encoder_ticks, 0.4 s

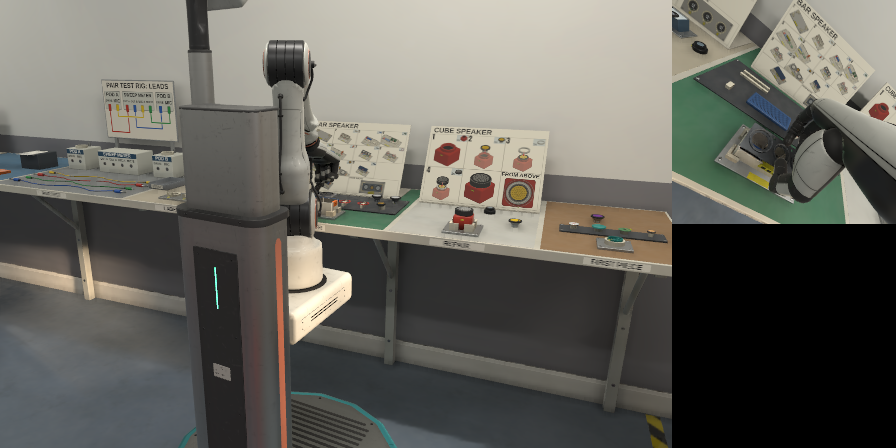R joints -27 -12 131 -39 31 37, 505 193 73, 4 0 -100, 99 10 4, 16, tips 25 39 155, 24 90 157, 9 63 95, -14 59 84, -31 57 76. Torso joints 350. Base. Camera -1022 -698 493, 85 45 -29, 47 -88 0
1738,1914,3537,1609,2406,2467,16,25,39,155,24,90,157,9,63,95,-14,59,84,-31,57,76,350,0,0,2048

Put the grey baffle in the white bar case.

1729,1927,3558,1537,2370,2560,12,25,42,154,25,87,156,9,62,95,-15,59,84,-30,58,76,350,0,0,2048
